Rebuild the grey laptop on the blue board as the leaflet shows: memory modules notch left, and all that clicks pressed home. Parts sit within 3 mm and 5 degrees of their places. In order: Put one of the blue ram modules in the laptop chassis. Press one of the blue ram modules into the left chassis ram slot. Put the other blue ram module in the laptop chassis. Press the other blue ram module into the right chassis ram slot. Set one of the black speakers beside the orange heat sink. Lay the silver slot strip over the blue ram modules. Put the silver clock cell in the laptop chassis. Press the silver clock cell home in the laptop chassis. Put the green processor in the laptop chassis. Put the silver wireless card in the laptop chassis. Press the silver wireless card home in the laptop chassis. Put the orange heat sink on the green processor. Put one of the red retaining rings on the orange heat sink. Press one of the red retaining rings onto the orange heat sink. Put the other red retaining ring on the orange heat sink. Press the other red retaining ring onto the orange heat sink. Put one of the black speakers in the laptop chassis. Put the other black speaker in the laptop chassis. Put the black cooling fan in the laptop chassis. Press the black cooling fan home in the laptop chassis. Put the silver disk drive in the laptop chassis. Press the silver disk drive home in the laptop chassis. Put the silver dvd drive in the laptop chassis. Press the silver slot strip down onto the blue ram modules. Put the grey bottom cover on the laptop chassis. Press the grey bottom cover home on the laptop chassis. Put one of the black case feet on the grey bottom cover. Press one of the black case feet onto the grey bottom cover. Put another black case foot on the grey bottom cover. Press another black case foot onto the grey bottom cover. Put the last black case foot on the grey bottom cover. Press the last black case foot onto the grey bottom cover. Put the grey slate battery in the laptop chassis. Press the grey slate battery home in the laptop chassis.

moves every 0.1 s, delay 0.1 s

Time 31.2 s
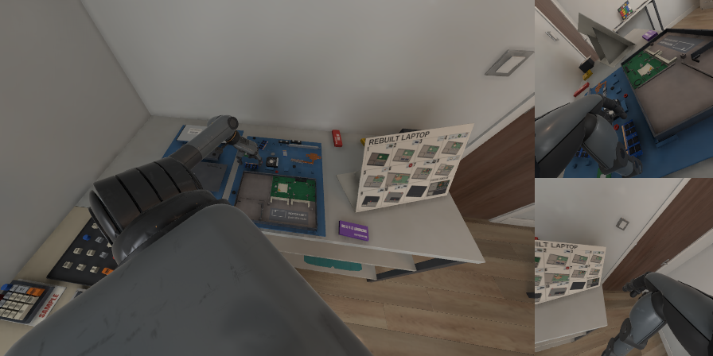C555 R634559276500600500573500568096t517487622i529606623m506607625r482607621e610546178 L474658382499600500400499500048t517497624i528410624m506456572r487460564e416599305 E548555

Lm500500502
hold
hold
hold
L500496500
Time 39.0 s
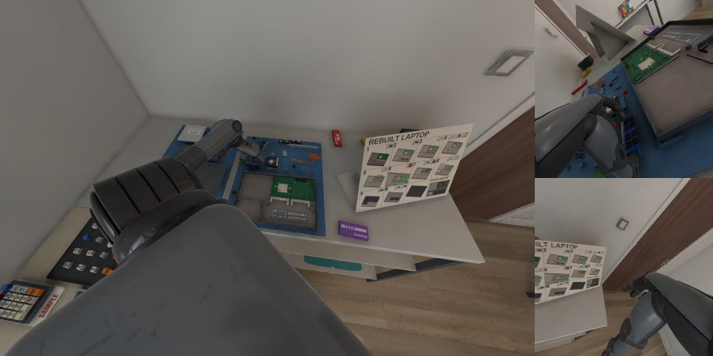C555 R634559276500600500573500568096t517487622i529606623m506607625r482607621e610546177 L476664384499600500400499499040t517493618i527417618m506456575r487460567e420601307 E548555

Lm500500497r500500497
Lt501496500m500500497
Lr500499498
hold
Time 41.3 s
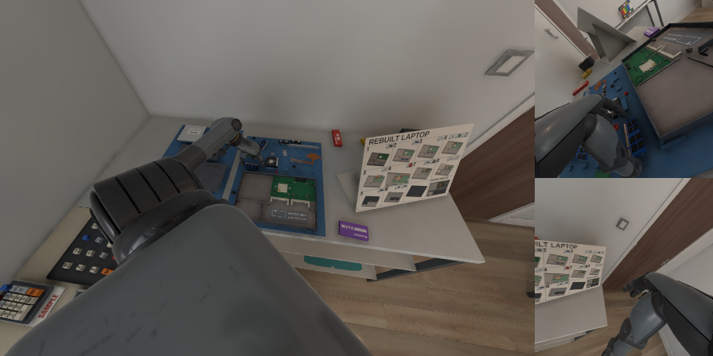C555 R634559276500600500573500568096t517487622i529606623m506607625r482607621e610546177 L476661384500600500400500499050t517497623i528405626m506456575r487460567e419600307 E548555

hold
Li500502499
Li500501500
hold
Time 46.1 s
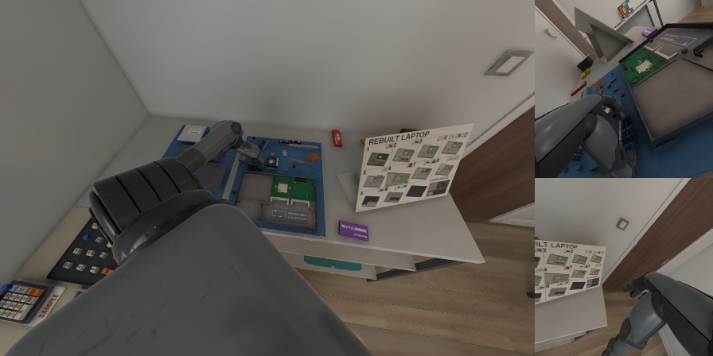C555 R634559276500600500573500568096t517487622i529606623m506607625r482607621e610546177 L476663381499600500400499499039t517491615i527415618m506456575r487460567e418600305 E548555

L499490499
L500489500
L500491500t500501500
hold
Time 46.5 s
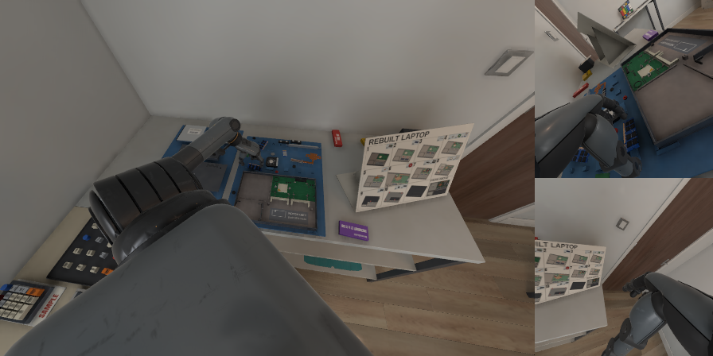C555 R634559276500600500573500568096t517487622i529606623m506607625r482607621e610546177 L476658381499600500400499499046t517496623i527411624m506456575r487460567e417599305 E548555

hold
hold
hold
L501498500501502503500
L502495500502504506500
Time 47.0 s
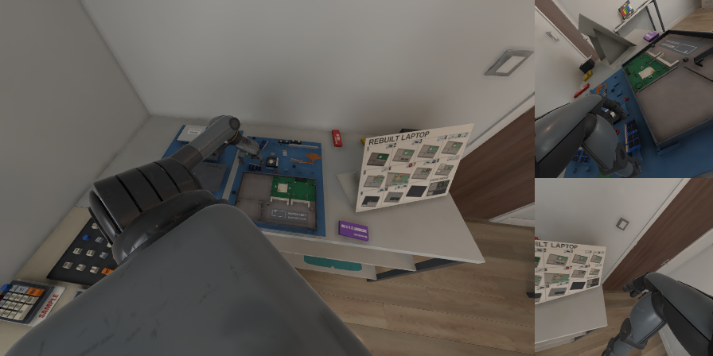C555 R634559276500600500573500568096t517487622i529606623m506607625r482607621e610546177 L476658381499600500400499499047t517497623i527411624m506456575r487460567e416599305 E548555

L503496501502505508500
L503499500502505509500
L502500500502503506500
hold
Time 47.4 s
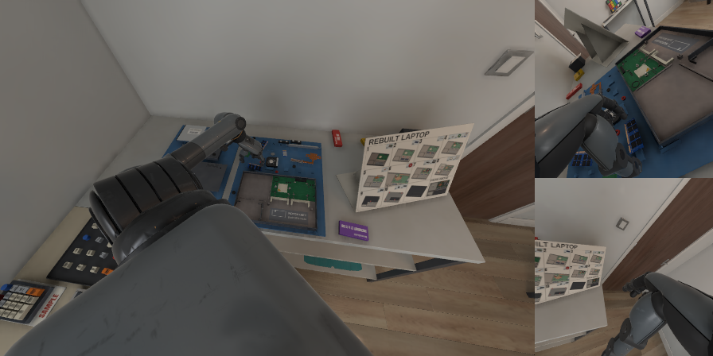C555 R634559276500600500573500568096t517487622i529606623m506607625r482607621e610546177 L477656381488599503401488506047t517497623i527411624m506456575r487460567e416597308 E548555

hold
hold
hold
hold
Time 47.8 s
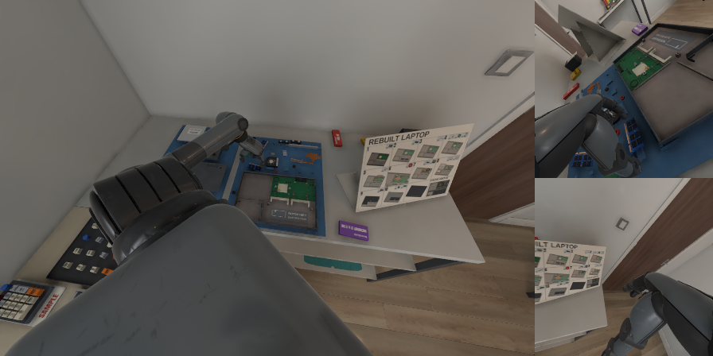C555 R634559276500600500573500568096t517487622i529606623m506607625r482607621e610546177 L477656381487599504401486507047t517497623i527411624m506456575r487460567e416597308 E548555

L500494500
L500490499
L500492499
hold
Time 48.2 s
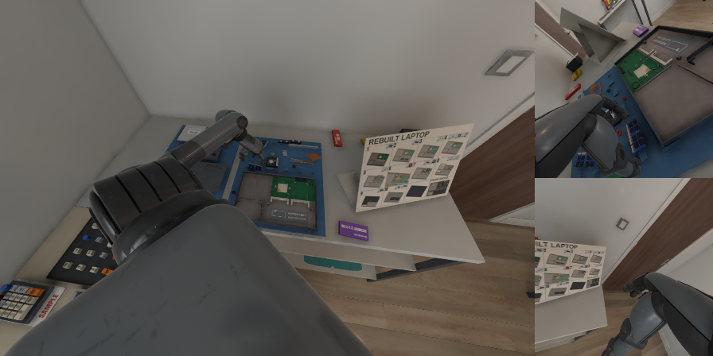C555 R634559276500600500573500568096t517487622i529606623m506607625r482607621e610546177 L477654381487599504401486506047t517497623i527411624m506456575r487460567e416596308 E548555

hold
hold
Le497495503
Le490483508
L499500500e486473512
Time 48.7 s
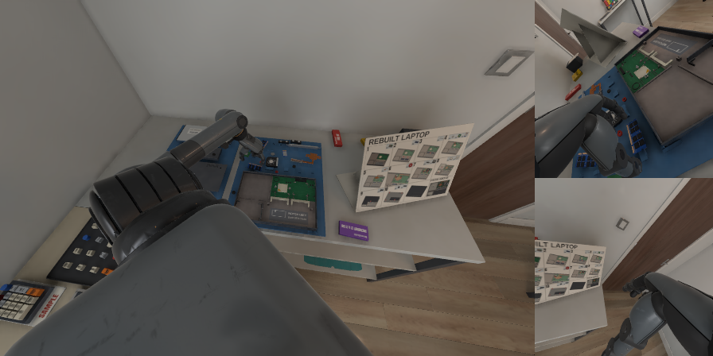C555 R634559276500600500573500568096t517487622i529606623m506607625r482607621e610546177 L477653381487599504401486507047t517497623i527411624m506456575r487460567e415595309 E548555

Le487470514
Le490469514
Le492469514
Le495471513
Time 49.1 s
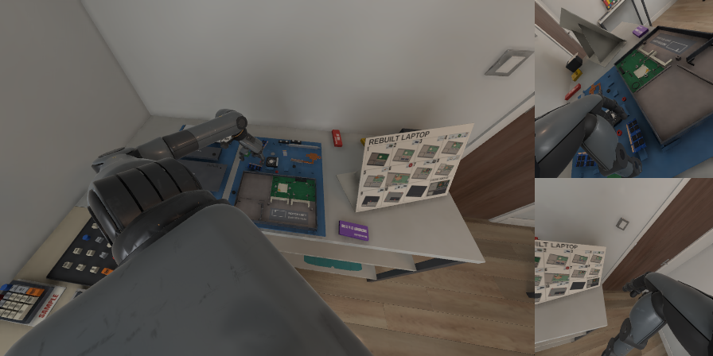C555 R634559276500600500573500568096t517487622i529606623m506607625r482607621e610546177 L477653381486599504401486507047t517497623i527411624m506456575r487460567e410582315 E548555

L500500499e498482509
Le499493503
hold
hold
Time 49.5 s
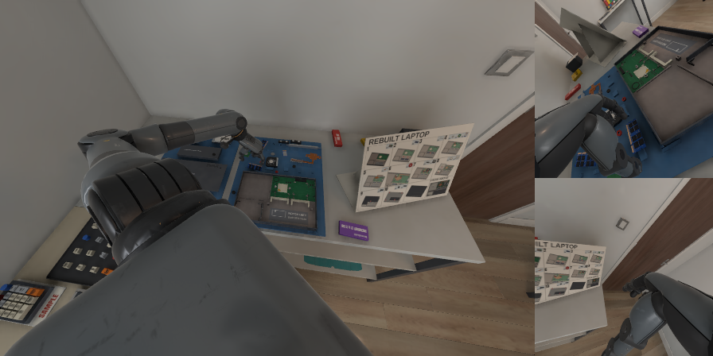C555 R634559276500600500573500568096t517487622i529606623m506607625r482607621e610546177 L477653381486599504401486506047t517497623i527411624m506456575r487460567e408574318 E548555

hold
R500499500
R500495500e500495500 L500495500e501496500
R500487500e500487500 L500487500e501487500
R500480500e500479499 L500480500e500480500
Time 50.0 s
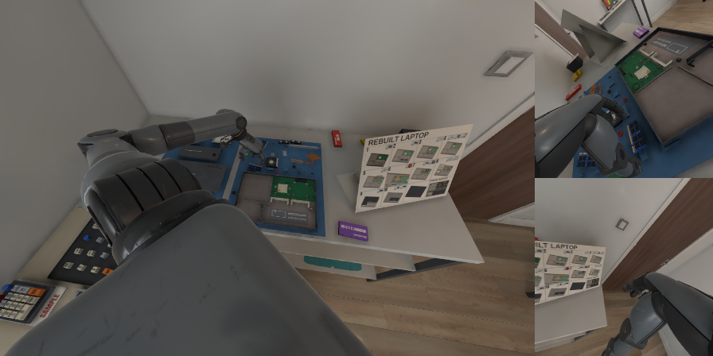C555 R634559276500600500573500568096t517487622i529606623m506607625r482607621e610547177 L477653381487599504401486506047t517497623i527411624m506456575r487460567e408575318 E548555

R499476499e500477500 L500476499e499478500
R499475499e500479501 L500475500e499478500
R500480500e500481500 L499479500e500480500
R501487500e500483498 L499487500e501483500
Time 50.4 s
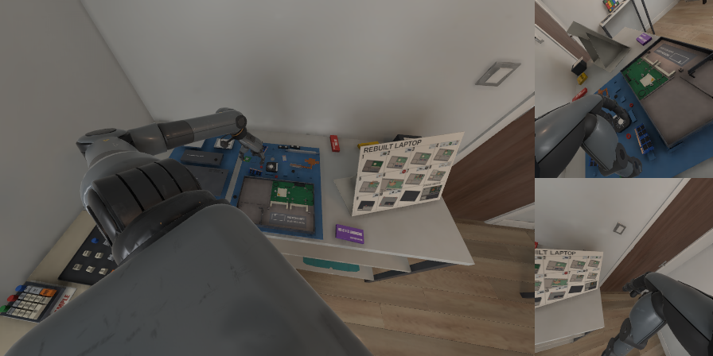C555 R634557276500600500573500568096t517487622i529606623m506607625r482607621e610547178 L477652381487599505401486506047t517497623i527411624m506456575r487460567e408575318 E548555

R500495500 L500495500
R500499500
hold
hold
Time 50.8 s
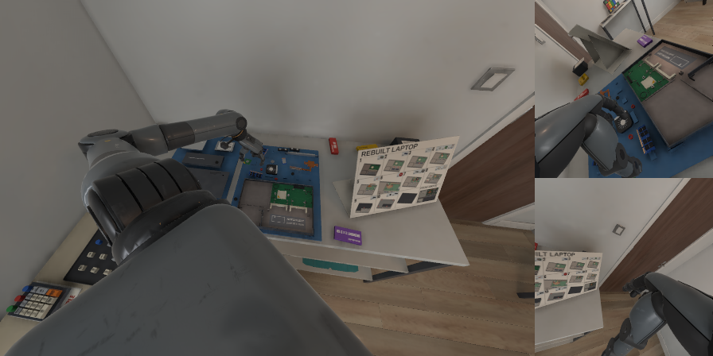C555 R634559276500600500573500568096t517487622i529606623m506607625r482607621e610546177 L477653381487599504401486506047t517497623i527411624m506456575r487460567e408574318 E548555

hold
L500501499499509499500
L500503499497518499500
L500504500497524499500
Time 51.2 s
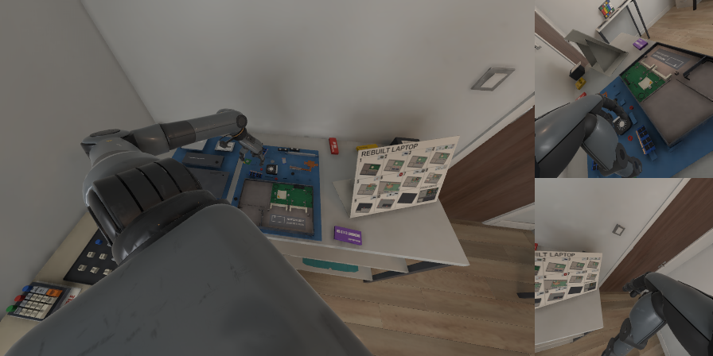C555 R634559276500600500573500568096t517487622i529606623m506607625r482607621e610546178 L477654381488599505402487516047t517497623i527411624m506456575r487460567e409575319 E548555

L500504500497527499500
L500504499497528499500
L500504499496528499500
L500504499496529499500
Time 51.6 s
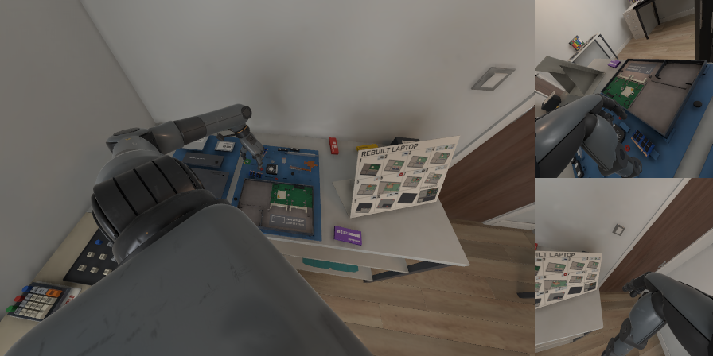C555 R634559276500600500573500568096t517487622i529606623m506607625r482607621e610546177 L477656381492600504417491554047t517497623i527411624m506456575r487460567e416578324 E548555

L501504499497529499500
L501505499497528499500
L500505500497528499500
L500504500497528501500
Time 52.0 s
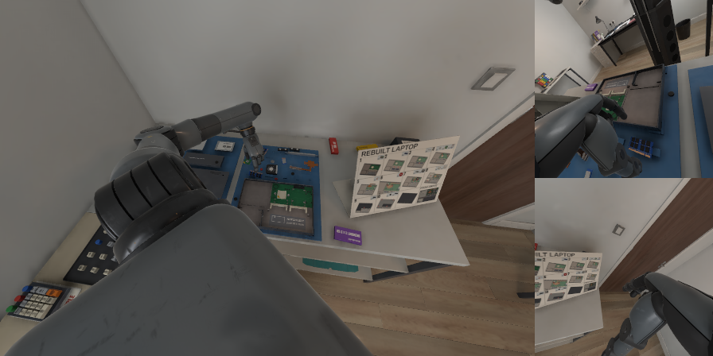C555 R634559276500600500573500568096t517487622i529606623m506607625r482607621e610546177 L477658380495600501448497585047t517497623i527411624m506456575r487460567e427582331 E548555

L501504499497529502500
L501504499497529503500
L501504499498528503500
L502505498498528503500
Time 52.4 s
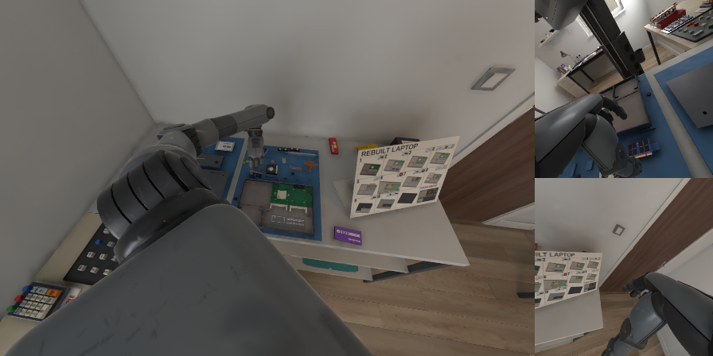C555 R634559276500600500573500568096t517487622i529606623m506607625r482607621e610546177 L477660380493600499489501599047t517497623i527411624m506456575r487460567e438583335 E548555

L501505498497528503500e517494509
L501505499497528503500e516488511
L501504500498528502500e512489509
L501504499498529502500e509490507
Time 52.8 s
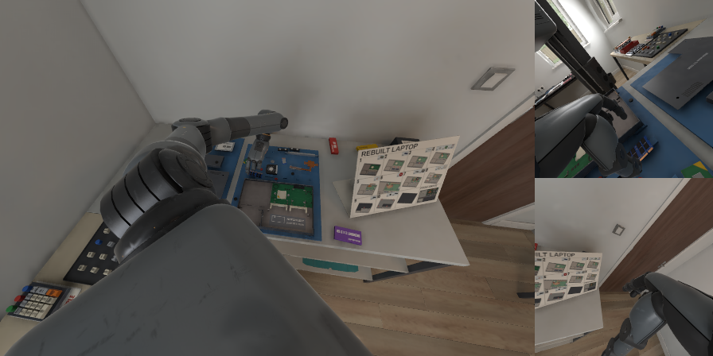C555 R634559276500600500573500568096t517487622i529606623m506607625r482607621e610546177 L478662379488599498532505595047t517497623i527411624m506456575r487460567e446582339 E548555

L500504498498529503500e507492505
L501504498500528504500e505491505
L501505497501528504500e502493504
L501505497501528504500e500496502
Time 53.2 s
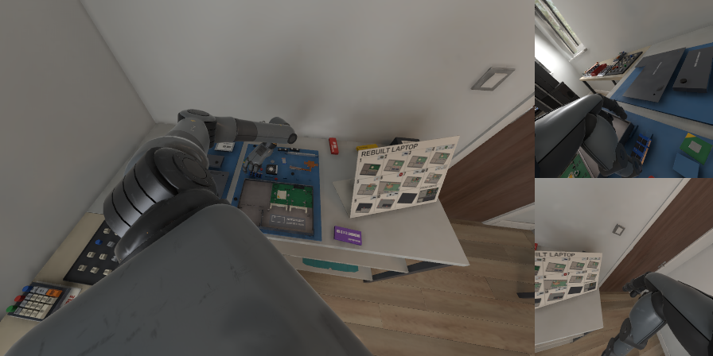C555 R634559276500600500573500568096t517487622i529606623m506607625r482607621e610546177 L478664379484599503569509572047t517497623i527411624m506456575r487460567e449578342 E548555

L501505497500528504500e501492503
L500505498500528504500e500491503
L500504498501528503500
L501505497501528503500
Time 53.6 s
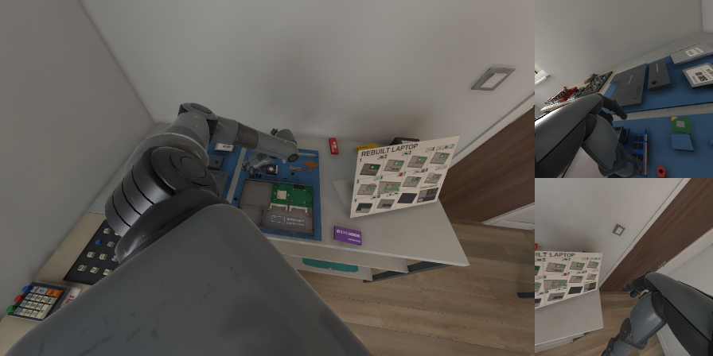C555 R634559276500600500573500568096t517487622i529606623m506607625r482607621e610546177 L478666378481598511592514536047t517497623i527411624m506456575r487460567e449575343 E548555

L501505498501527504500e501489504
L500509498501521503500e508485507
L500511499500513501500e511488506
L500507500500506501500e507494503
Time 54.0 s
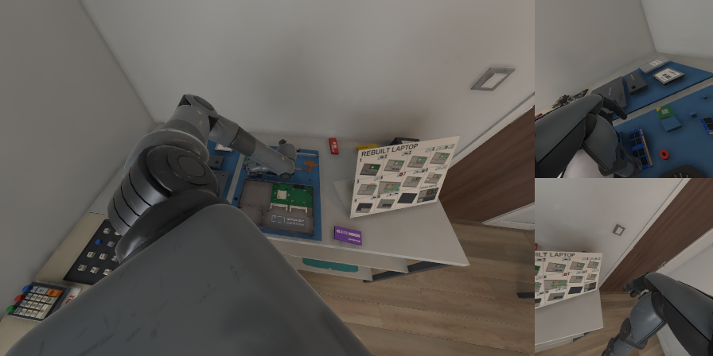C555 R634559276500600500573500568096t517487622i529606623m506607625r482607621e610546178 L479669378482597518598518501047t517497623i527411624m506456575r487460567e450570345 E548555

L500502500e503498501
hold
hold
hold
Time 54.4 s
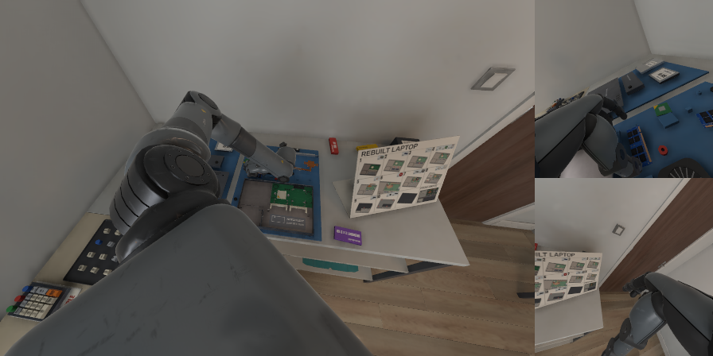C555 R634559276500600500573500568096t517487622i529606623m506607625r482607621e610546177 L479671378482596519598519498047t517497623i527411624m506456575r487460567e452569345 E548555

hold
L502504502
L503507503500501500500e508502501
L502509502e509502501
L501508502
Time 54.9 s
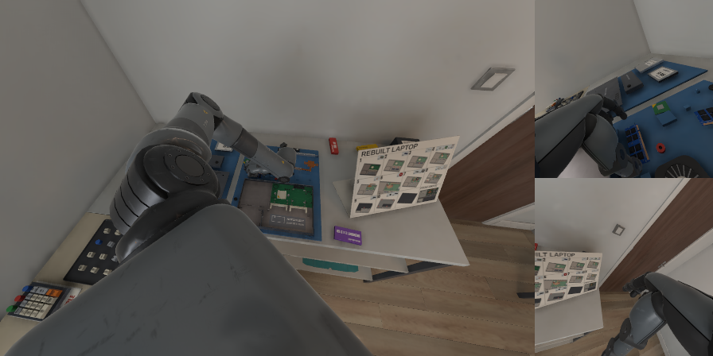C555 R634559276500600500573500568096t517487622i529606623m506607625r482607621e610546177 L479672378482597519598519497047t517497623i527411624m506456575r487460567e453570346 E548555

L500509500
L500508499
L500506499t499503500
L500506500500500500500t499502499i500503496
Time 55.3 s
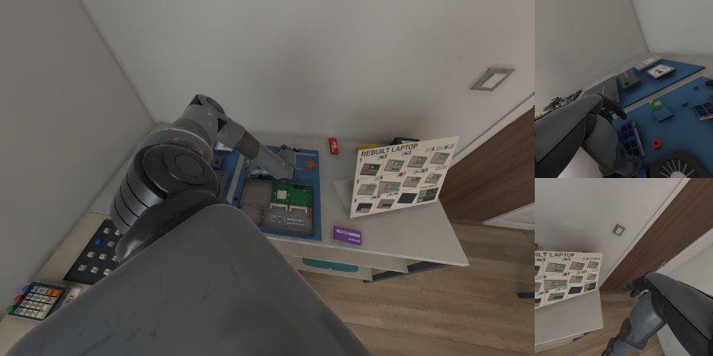C555 R634559276500600500573500568096t517487622i529606623m506607625r482607621e610546178 L480675379482597519598518497045t518494623i527411624m506456575r487460567e455571346 E548555

L500507500t499498493i500505493
L500509500
L499510500t499498493i500504493
L499508500t499497493i500504493
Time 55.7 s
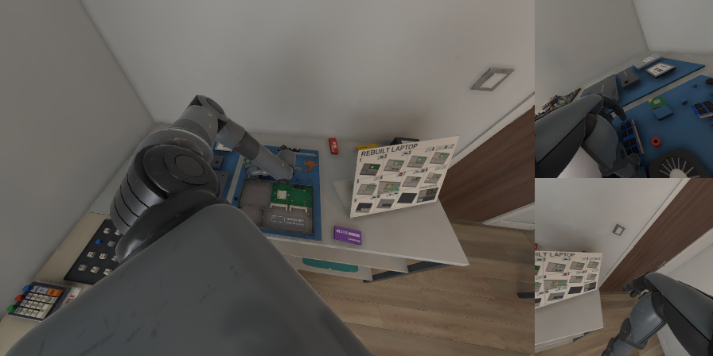C555 R634559276500600500573500568096t517487622i529606623m506607625r482607621e610546178 L480677379484597520598517498039t518491618i527416618m506456575r487460567e455572345 E548555

L500506499t499497493i500505493
L500506499t499499498i500501500
Lt499497503i500506502m500500499r500500499
Lt499495504i499511502m500500497r500500497
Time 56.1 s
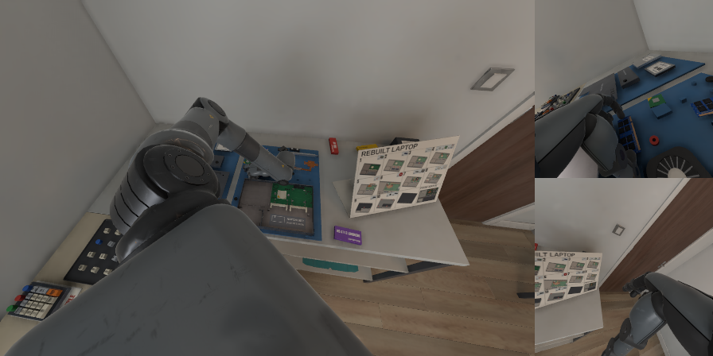C555 R634559276500600500573500568096t517487622i529606623m506607625r482607621e610546178 L480678379484597520598517498037t518489610i527415612m506456575r487460567e456573345 E548555

Lt499492502i499513499
Lm500500497r500500497
Lt499491499i499511497m500500497r500500497
Lm500500497r500500497
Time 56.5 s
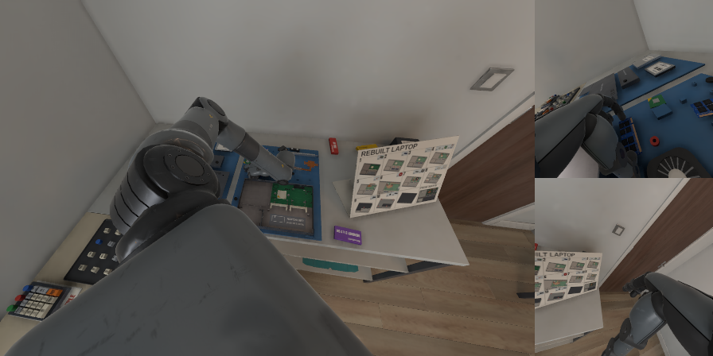C555 R634559276500600500573500568096t517487622i529606623m506607625r482607621e610546178 L479678380484597520599517498036t518489614i527418615m506456572r487460564e456573346 E548555

L500505499t500491499m500500497r500500497
L500500499
L500493499m500500497r500500497
L500487500e500490503
